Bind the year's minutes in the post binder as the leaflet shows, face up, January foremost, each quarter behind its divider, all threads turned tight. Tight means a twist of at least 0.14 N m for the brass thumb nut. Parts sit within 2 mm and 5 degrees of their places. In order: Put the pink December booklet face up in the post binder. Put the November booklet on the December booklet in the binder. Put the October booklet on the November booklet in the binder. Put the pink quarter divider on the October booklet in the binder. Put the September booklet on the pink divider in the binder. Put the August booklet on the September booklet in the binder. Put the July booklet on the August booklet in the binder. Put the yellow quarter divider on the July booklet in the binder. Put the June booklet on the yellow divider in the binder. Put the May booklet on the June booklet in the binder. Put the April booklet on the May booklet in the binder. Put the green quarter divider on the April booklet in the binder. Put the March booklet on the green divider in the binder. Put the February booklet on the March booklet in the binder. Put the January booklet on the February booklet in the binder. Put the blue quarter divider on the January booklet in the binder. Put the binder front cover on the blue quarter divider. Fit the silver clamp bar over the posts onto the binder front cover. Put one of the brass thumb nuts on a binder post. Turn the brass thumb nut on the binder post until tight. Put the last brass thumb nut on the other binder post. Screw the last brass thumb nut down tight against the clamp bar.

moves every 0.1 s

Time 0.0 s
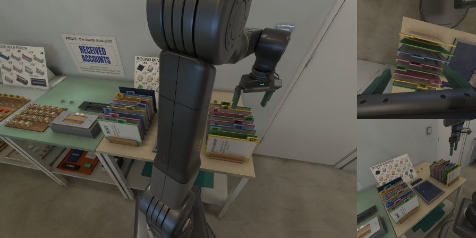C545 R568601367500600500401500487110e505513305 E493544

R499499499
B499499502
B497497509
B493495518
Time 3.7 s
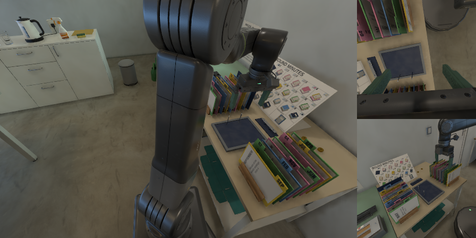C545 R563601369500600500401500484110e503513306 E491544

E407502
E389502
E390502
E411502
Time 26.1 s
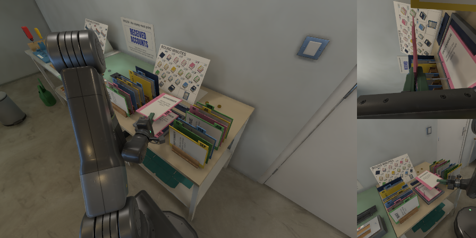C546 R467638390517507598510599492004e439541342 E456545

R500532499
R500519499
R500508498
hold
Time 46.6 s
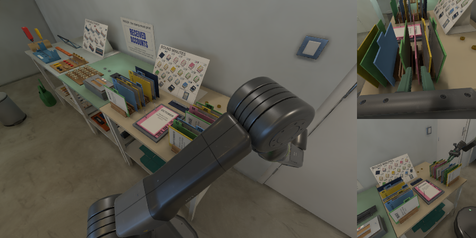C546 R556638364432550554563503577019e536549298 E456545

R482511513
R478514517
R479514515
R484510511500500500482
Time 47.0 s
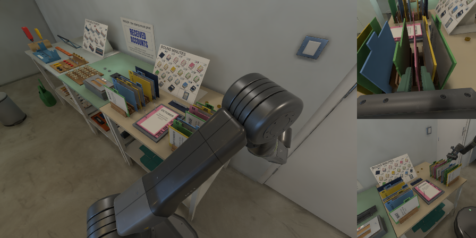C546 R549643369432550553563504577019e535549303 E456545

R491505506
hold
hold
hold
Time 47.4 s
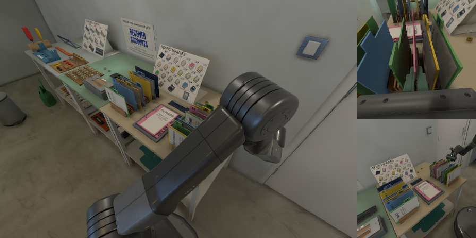C546 R547645371432550554563503577003e534550304 E456545

R499495500
R499489500
R499473500
R499455501
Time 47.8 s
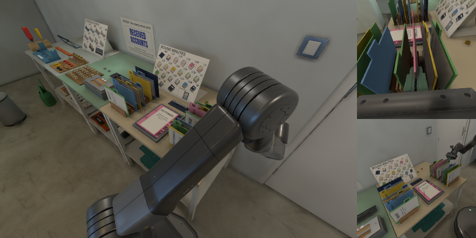C546 R547637371432550553563504577002e532547303 E456545

R500440501
R500434502
R500433502
R500433502
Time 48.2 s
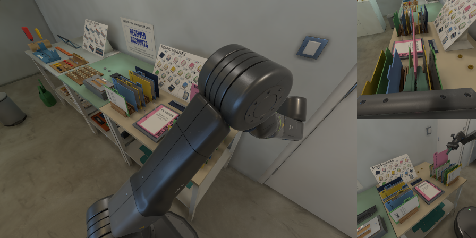C546 R548610372432551553563504577002e522536299 E456545

R498443503501501502500
R494458504500502503500
R487478506500506508500
R479494509499511513500
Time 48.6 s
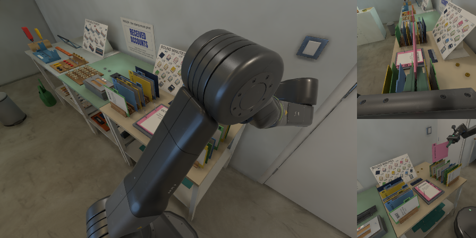C546 R545595374432547556566507575002e515530296 E456545

R468505513499516519500
R459509517498520524500
R452510519498523528500
R449509520497525530500
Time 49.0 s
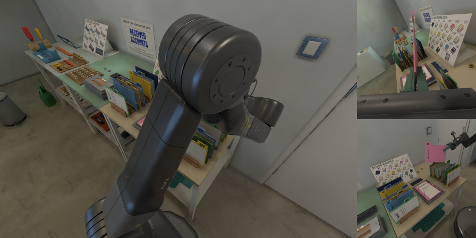C546 R527598381440523577578538550002e507526297 E456545

R447507521497526531500
R445506522497526531500
R446504521497524529500
R448502518497522527500
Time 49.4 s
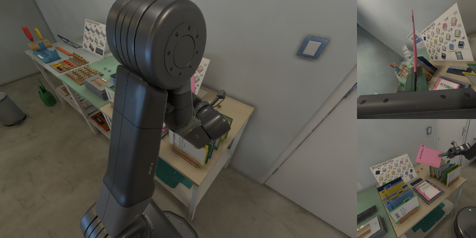C546 R505601390466506594565573520002e492521303 E456545

R450501514498521525500
R452502511498519523500
R454505507498518521500
R457511504498518521500
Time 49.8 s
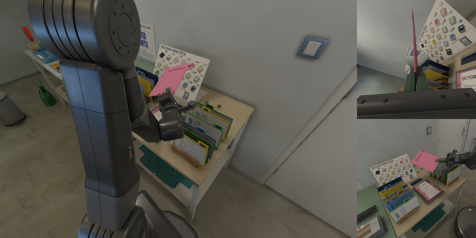C546 R485603395492502600540591501002e470518307 E456545

R459520501499518521500
R463532497499516520500
R469540492498514517500
R477545489498510511500
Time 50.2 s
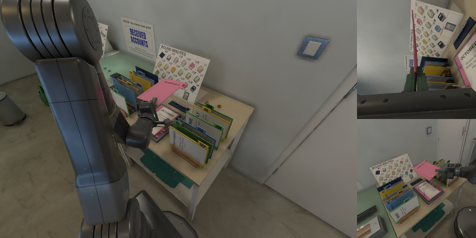C546 R471617393514505599514599493002e452522318 E456545

R484548488499506506500
R491550492500502503500
R496548495
R499543498
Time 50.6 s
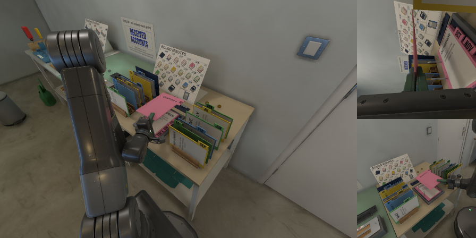C546 R467638389517507598510599492002e439541342 E456545

R500533499
R500520499
R500509498
hold
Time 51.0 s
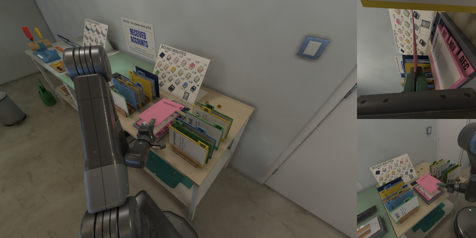C546 R467646389517506598510599492002e436554353 E456545

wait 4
R501499498
hold
hold
hold
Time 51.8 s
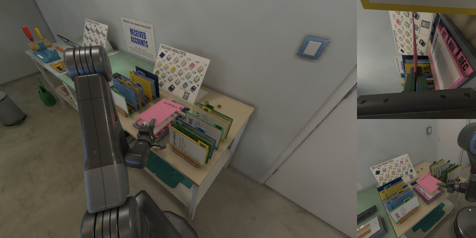C546 R467646389517506598510599492002e436554353 E456545

R499499501
R497499503
R493499505
R491499507
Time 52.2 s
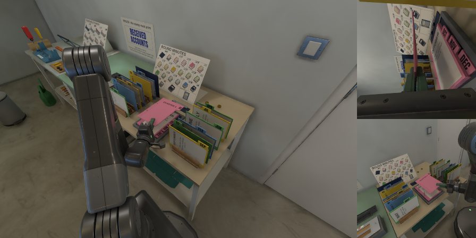C546 R467646390517507598510599492002e435553352 E456545

R491499508
R492500507
R495501504
R498503501
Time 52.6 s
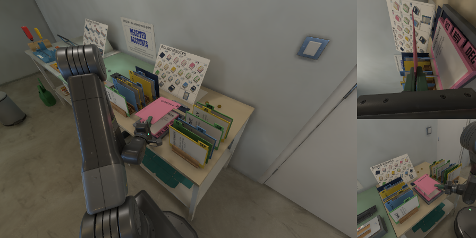C546 R463646394517506598510599492002e433553351 E456545

R500504499
R500505499
R500505499
R500505499
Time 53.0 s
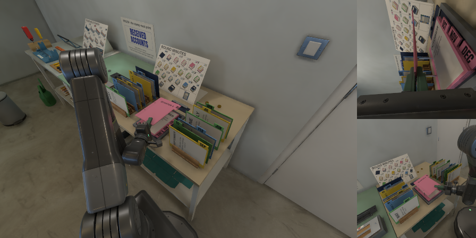C546 R463649394517506598510599492002e432556353 E456545

R500503499
hold
hold
hold
